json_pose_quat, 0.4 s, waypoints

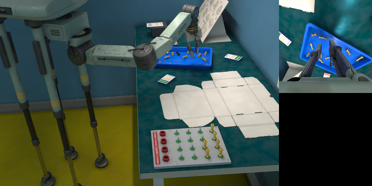R 706 358 106, 4 23 -97, -78 -60 -17, 22. Base. Camera 1121 -1182 839, -38 76 -53, 91 41 -7
{"arm": {"position": [0.706, 0.358, 0.106], "rotation": [0.113, -0.894, 0.431, 0.034], "gripper": 0.022}, "base": [0.000, 0.000, 0.000]}

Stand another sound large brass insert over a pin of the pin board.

{"arm": {"position": [0.669, 0.474, 0.069], "rotation": [0.077, -0.889, 0.426, 0.151]}}
